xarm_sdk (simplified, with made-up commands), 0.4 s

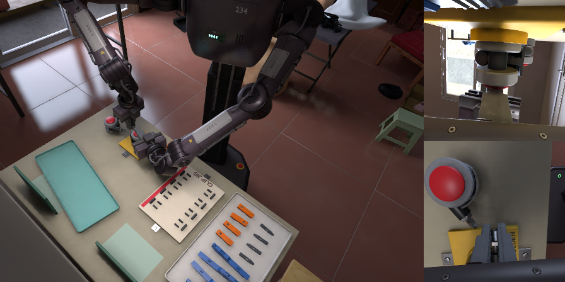R 283 -309 48, -2 -5 -100, -91 42 0, 8. L 331 -255 85, -65 -75 -13, 75 -66 2, 0. Base. Camera 973 93 908, -64 -7 -77, -23 97 10
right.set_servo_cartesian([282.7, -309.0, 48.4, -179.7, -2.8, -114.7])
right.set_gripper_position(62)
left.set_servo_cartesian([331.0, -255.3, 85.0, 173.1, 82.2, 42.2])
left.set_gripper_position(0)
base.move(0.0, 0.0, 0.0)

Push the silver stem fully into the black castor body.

right.set_servo_cartesian([297.3, -281.6, 47.6, -179.8, -1.1, -114.4])
right.set_gripper_position(0)
left.set_servo_cartesian([332.1, -253.0, 69.7, 180.0, 80.2, 49.5])
left.set_gripper_position(7)
base.move(0.0, 0.1, 0.0)
